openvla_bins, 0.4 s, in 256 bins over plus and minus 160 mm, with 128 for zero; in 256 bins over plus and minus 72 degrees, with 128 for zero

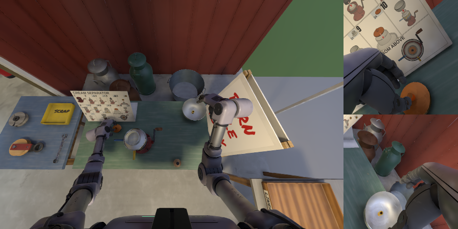R 189 -32 648, 0 36 93, -50 -81 31, 96, tips 15 -12 123, 26 105 124, 5 106 125, -16 106 122, -40 102 103. L -477 103 950, 0 37 93, -1 93 -37, 24, tips 15 -28 124, 22 -67 125, 5 -66 125, -11 -40 66, -27 -38 59. Base. Head 0 69. Camera 987, 0 -36 -93

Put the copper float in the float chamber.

128 128 128 128 128 128 255 128 128 128 128 128 128 128 128 128 128 128 128 128 128 128 127 138 152 129 129 127 42 128 125 128 128 131 128 128 132 128 128 128 128 128 128 128 128 128 128 128 128
